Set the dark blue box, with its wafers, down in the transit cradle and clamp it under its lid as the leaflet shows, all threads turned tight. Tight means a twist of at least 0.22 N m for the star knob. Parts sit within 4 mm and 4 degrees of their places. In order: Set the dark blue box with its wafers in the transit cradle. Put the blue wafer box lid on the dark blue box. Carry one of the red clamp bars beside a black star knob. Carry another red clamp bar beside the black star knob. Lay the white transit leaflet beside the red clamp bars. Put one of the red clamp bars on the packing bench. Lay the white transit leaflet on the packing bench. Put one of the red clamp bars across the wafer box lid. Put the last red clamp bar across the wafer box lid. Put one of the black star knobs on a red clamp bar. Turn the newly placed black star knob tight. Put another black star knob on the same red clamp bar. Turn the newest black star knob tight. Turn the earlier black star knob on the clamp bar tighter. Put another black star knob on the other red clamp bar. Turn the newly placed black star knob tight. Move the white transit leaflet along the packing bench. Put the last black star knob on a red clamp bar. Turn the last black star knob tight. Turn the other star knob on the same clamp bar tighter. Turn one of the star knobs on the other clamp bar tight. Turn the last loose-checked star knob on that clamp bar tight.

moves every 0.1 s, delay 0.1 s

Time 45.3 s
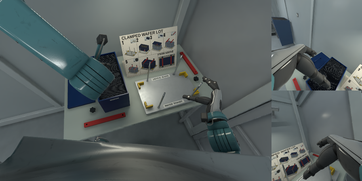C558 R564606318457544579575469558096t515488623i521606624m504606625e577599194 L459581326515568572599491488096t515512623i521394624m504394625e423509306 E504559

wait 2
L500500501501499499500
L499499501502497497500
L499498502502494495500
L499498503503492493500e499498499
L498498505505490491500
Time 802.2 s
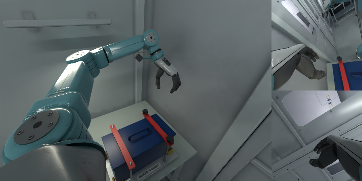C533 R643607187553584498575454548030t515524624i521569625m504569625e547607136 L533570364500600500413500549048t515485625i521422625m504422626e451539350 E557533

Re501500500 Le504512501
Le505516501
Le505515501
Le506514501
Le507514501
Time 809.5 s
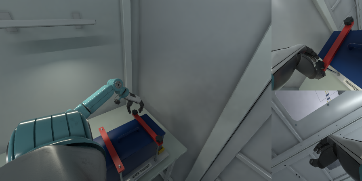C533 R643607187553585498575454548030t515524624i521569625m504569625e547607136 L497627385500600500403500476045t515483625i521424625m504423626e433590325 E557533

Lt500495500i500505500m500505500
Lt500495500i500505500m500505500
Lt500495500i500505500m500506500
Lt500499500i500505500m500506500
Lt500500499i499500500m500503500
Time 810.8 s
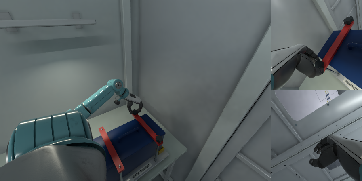C533 R643607187553585498575454548030t515524624i521569625m504569625e547607136 L497627385500600500403500476027t515475624i520432625m504432625e433590325 E557533

L500500500500518500500
L501500500500533500500
L501500499500541500500
L500499499500540500500
L500499499500526500500t499469489
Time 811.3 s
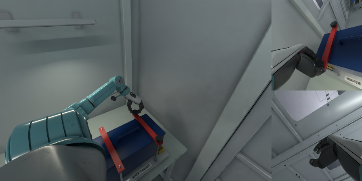C533 R643607187553584498575454548030t515524624i521569625m504569625e547607136 L497627385500600500401500515027t518475624i520432625m504433625e438584332 E557533

L500499499500511500500
hold
hold
L500499499500515500500t498469489
L500500498500530500500
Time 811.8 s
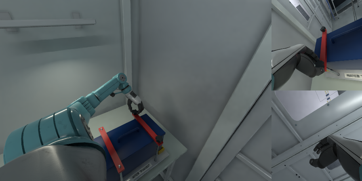C533 R643607187553585498575454548030t515524624i521569625m504569625e547607136 L497627385500600500408500540027t517475624i519432625m504433625e444581338 E557533

L500500499500537500500
L500500499500536500500
L499499499500523500500
L499499499500509500500t497469488i501520493
hold
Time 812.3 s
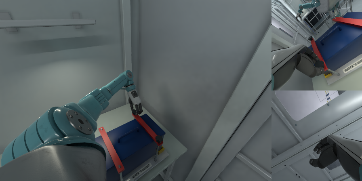C533 R643608187553585498575454548030t515524624i521569625m504569625e546607136 L497627385500600500440500580027t517475624i519432625m504433625e456576343 E557533

hold
L500500499500516500500
L500500499500531500500
L500500499500537501500e534482509
L500499499500536501500e527480508
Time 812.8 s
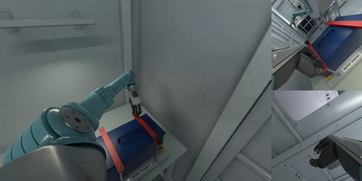C533 R643607187553585498575454548030t515524624i521569625m504569625e547607136 L497627385501600500464500593027t514475624i521433625m504432625e466572346 E557533

L499499499500524500500
L499499499500510500500
hold
hold
L500499499500511501500
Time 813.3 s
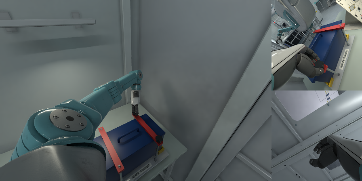C533 R643607187553585498575454548030t515524624i521569625m504569625e547607136 L496627385501600500491500600027t514475624i521433625m504432625e470568347 E557533

L499499499500521501500
L499499499500525500500
L499499499500524500500
L499499499500516500500
hold
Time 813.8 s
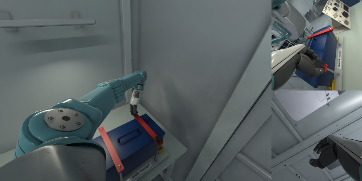C533 R643607187553585498575454548030t515524624i521569625m504569625e547607136 L496627385500600500525500597027t515475624i521433625m504433625e474565348 E557533

hold
Lt500476493i500514496m500507498
Lt500492498i500505499m500502499
Lt500501500i500499500m500499500
Li500499500
Lt499501500i500498500m500498500
Lt500501500i500498500m500497500
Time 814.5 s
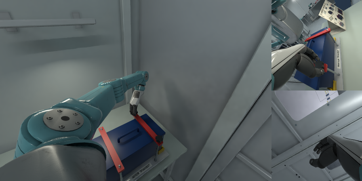C533 R643607187553585498575454548030t515524624i521569625m504569625e547607136 L496627385500600500527500596032t515478625i521431625m504432625e474565348 E557533

Lt500505499i500494500m500494500
Lt500511499i500489500m500489500
Lt500509499i500491500m500491500
Lt500505500
hold
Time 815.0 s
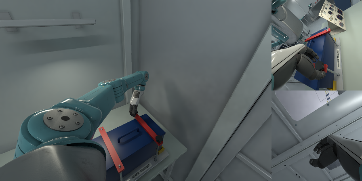C533 R643607187553585498575454548030t515524624i521569625m504569625e547607136 L496627385500600500528500596052t515487624i521421625m504421625e474565348 E557533

Lt500499500
Lt500499500
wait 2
L501500501500485500500e499496501
L501500501500469500500
L500500502500462500500
L499500501500462500500
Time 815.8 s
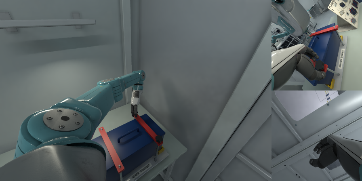C533 R643607187553585498575454548030t515524624i521569625m504569625e547607136 L497627385500600500493500600052t515487624i521420625m504420625e471565349 E557533

L499500500500463500500
L499500500500463500500
L500500500500462499500
L500499500500464499500t500497500i500503500m500502500e456490495
L500499499499477499500t500495500i500505500m500505500
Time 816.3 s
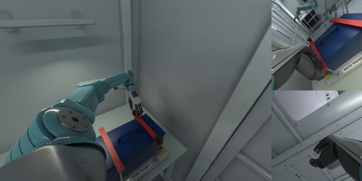C533 R643607187553585498575454548030t515524624i521569625m504569625e547607136 L497627385499600500432499573052t515487624i521420625m504420625e449564346 E557533

hold
L501500500500499499500t500496500i500505500m500505500
Lt500496500i500505500m500505500
hold
Lt500497500i500504500m500504500
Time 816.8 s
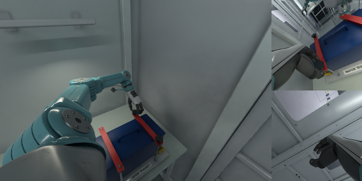C533 R643607187553585498575454548030t515524624i521569625m504569625e547607136 L497627385500600500426500568039t515481624i521428625m504427625e446563346 E557533

Lt500497500i500504500m500504500
Lt500497500i500504500m500504500
Lt500497500i500499500m501500500
Lt500497500m500499500
Lt500496500
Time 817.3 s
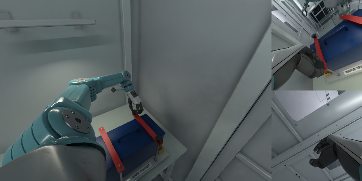C533 R643607187553585498575454548030t515524624i521569625m504569625e547607136 L497627385500600500426500568032t515477624i521430625m504430625e446563346 E557533

hold
Lt500496499i500504499m500502499
Lt501485496i500512497m500506498
Lt502474492i499518495m501510497
Lt503472490i499519495m501511497
L500500500t503471490
Li499519495m500511497
Li499519494
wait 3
L499501501
L499502501
hold
hold
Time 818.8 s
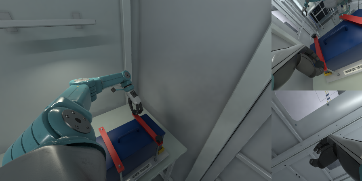C533 R643607187553585498575454548030t515524624i521569625m504569625e547607136 L497627385500600500427500568027t515474624i520432625m504431625e447563346 E557533

L499502501500517500500
L499502501500535500500
L499502500500543501500
L499502499501541501500t497472490i501521494m501509497
L498501499500527501500t494472490m501508497
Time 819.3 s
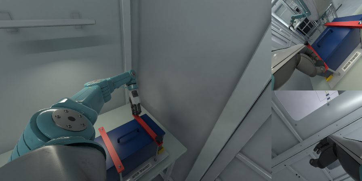C533 R643608187553585498575454548030t515524624i521569625m504569625e546607136 L497627385501600500471500596026t522473624i519430625m503434625e464566348 E557533

hold
Lt492472489i500521493m501507497
hold
L497501500500503501500
L497502500500512501500t491472489i501521493
L497502499501521501500
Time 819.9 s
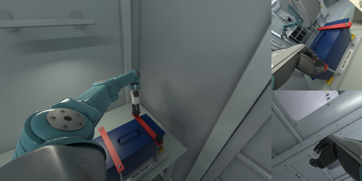C533 R643607187553585498575454548030t515524624i521569625m504569625e547607136 L497627385501600500480501598026t521473624i519430625m503433625e468565349 E557533

L497501499501525501500t490473490i502522493
L498501500500525500500
L498501500499517501500t489472489
hold
L499501500500503500500
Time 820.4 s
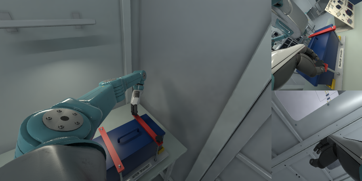C533 R643608187553585498575454548030t515524624i521569625m504569625e546607136 L496627385500600500514500599026t520473624i521431625m504433625e475564348 E557533

L501501499i498515495m501510496
hold
Lt497480493i499511497m501508497
Lt498493498i500504499m501503499
Lt500501500i501500500m500499500
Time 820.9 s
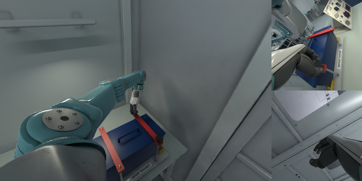C533 R643607187553584498575454548030t515524624i521569625m504569625e547607136 L496627386500600500515500599025t516473624i522434625m503432625e475564348 E557533

Li500499500
Lt499501500i500498500m500498500
Lt499502500i500498500m500497500
Lt498506500i500494500m500494500
Lt498513500i499486500m500489500
Lt498512500m501492500
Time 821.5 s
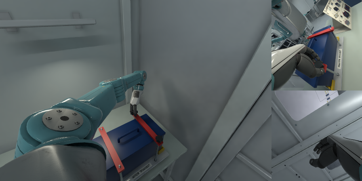C533 R643607187553585498575454548030t515524624i521569625m504569625e547607136 L496627385500600500517500599036t516479624i523428625m503426625e475565348 E557533

Lt499507500i499494500
Lt500501500
hold
hold
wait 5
L500500500500481500500
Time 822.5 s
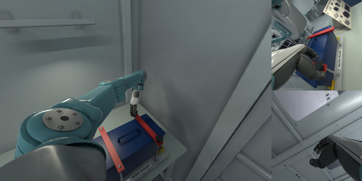C533 R643607187553585498575454548030t515524624i521569625m504569625e547607136 L496627385500600500517500599052t515487624i522420625m504420625e475565348 E557533

L501500499500462500500
L500500500500453500500e456503499
L499500500500452500500
L499499500500452499500
L500498500500453499500
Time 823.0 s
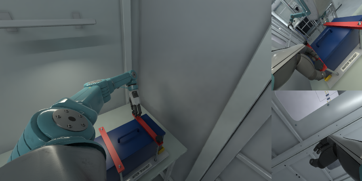C533 R643607187553585498575454548030t515524624i521569625m504569625e547607136 L496627385499600500442499582052t515487624i522420625m504420625e454566347 E557533

L500498500500453499500i499500500e445477491
L501499499500455499500t500497500i499503500m500502500
L500499499499471499500t500495500i500505500m500505500
L501499499499489498500t500495500
Lt500496500i500504500m500505500
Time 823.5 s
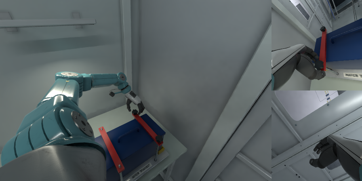C533 R643607187553584498575454548030t515524624i521569625m504569625e547607136 L496626385500600500406500535044t515483624i521424625m504424625e435555344 E557533

Lt500496500i500504500m500504500
Li500504500m500504500
Lt500496500i500504500m500504500
Lt500496500i500503500m500504500
Li500503500m500504500
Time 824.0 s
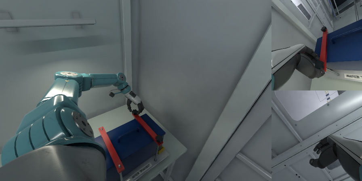C533 R643607187553585498575454548030t515524624i521569625m504569625e547607136 L497626385500600500406500535034t515478624i521429625m504429625e435555344 E557533

Lt500496500i500499500m500499500
Lt500496500m500499500
Lt500496499i500502499m500502499
Lt501485496i499511498m500508498
L500500500t502475492i499518496m500512497
Lt502472490i499519495m500512496
Lt503471489i499519494m501512496
hold
Lt503471490
hold
L500500501500503500500
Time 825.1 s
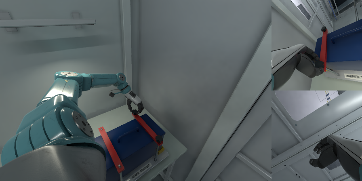C533 R643607187553585498575454548030t515524624i521569625m504569625e547607136 L496626385500600500406501535028t515474624i520431625m504431625e435555344 E557533

L500500501501517500500
L499500501501533500500
L499501500500541501500
L499500499500541501500t496473490i501522494
L498500498500527501500t491474490i501523493m500508497
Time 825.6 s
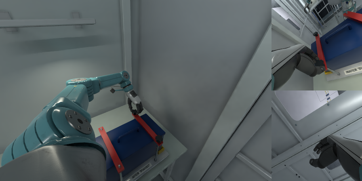C533 R643607187553585498575454548030t515524624i521569625m504569625e546607136 L497627385501600500432500573025t525472624i519429625m504434624e451565346 E557533

L499500499
Lt488475490i500519494m501508497
hold
Lt496482494i500515496m501506498
Lt496494499i499505499m501502500
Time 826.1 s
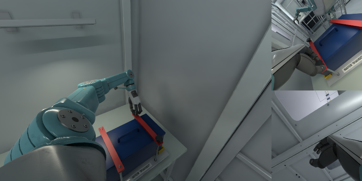C533 R643607187553584498575454548030t515524624i521569625m504569625e547607136 L496627385500600500444500583022t525470624i522432625m503434624e454566347 E557533

Lt500501500i499499500m500499500
Lt499501500i499498500
Lt499502500i499498500m500498500
Lt499502500i499498500m500498500
Lt498507500i499494500m500494500
Lt494510500i500492500m501491500
Lt492508500i501494500
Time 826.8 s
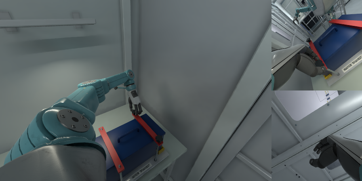C533 R643607187553585498575454548030t515524624i521569625m504569625e547607136 L496627385500600500445500583034t525476624i520426625m502429625e454566347 E557533

Lt493504500i501499500m501497500
L500499500t495503500i501500500m501498500
L500494500
L500488500i500499500
L500482500
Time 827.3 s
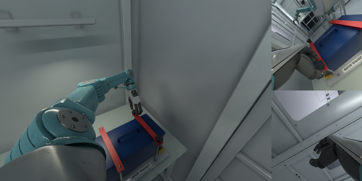C533 R643607187553585498575454548030t515524624i521569625m504569625e547607136 L496624385500600500445500583047t516484624i521422625m504422625e453565347 E557533

L500479500
L500480500
L500484500
L500491500
L500497500
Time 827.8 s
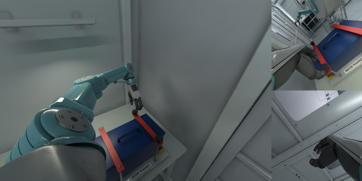C533 R643607187553585498575454548030t515524624i521569625m504569625e547607136 L496616385500600500445500583047t516484624i521422625m504422625e451562348 E557533

hold
hold
L500489500t499495500i500505500m500504500e498493501
L502477499e497489502
L509468496500499500500i500505500m500504500e498489502
L518465492500497500500t500497500i500504500m500504500e500492502
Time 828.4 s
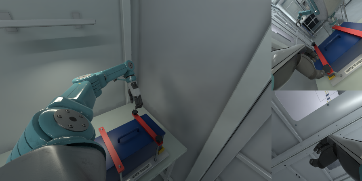C533 R643607187553584498575454548030t515524624i521569625m504569625e547607136 L497609385500600500445500583039t515480624i521426625m504425625e450559348 E557533

L525463488500492500500i500502500m500501500e497492501
L528462483499488500500t501492499i500505499m500502500e494491500
L531463478499485500500t500501500i501500500m500499500e493491500
L532465475500482500500t500495500i500504500m500502500e490489499
L533466472500481499500t499502501i500498501e491491499
